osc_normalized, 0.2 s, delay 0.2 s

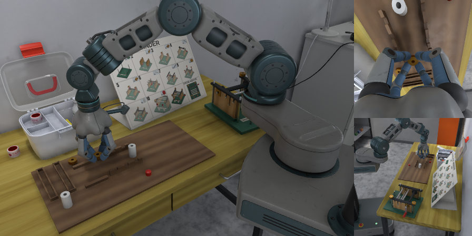R 602 153 66, 0 0 -100, -12 99 0, 21, tips 0 -20 156, 20 0 157, 0 20 156, -20 0 157. Base. Camera 33 637 624, 44 -73 -52, -86 -51 0

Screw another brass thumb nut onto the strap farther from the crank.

[-0.073, -0.313, 0.053, -0.006, 0.007, 0.073, 0.92, 0.000, 0.000, 0.000, 0.007, 0.000, 0.002, 0.000, 0.006, 0.007, 0.000, 0.000, 0.000, 0.000, 0.000, 0.000]
